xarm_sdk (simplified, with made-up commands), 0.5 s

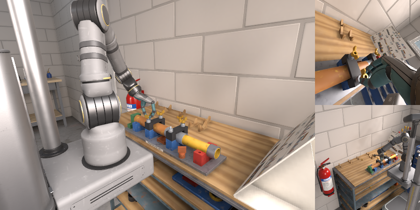R 334 124 141, -1 -2 -100, 49 -87 1, 11, tips 13 28 104, 17 51 105, 3 51 105. Base. Camera -129 -468 411, 63 72 -28, 74 -67 -4
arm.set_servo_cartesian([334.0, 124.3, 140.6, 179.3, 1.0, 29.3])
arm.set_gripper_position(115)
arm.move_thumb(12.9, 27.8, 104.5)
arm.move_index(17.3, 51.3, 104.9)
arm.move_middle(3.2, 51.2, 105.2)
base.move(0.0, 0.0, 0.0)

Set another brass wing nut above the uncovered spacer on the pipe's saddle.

arm.set_servo_cartesian([334.1, 123.6, 133.9, 179.2, 1.0, 21.2])
arm.set_gripper_position(0)
arm.move_thumb(13.9, 40.0, 100.5)
arm.move_index(16.8, 43.2, 102.0)
arm.move_middle(3.6, 47.2, 103.4)
base.move(0.0, -0.2, 0.0)
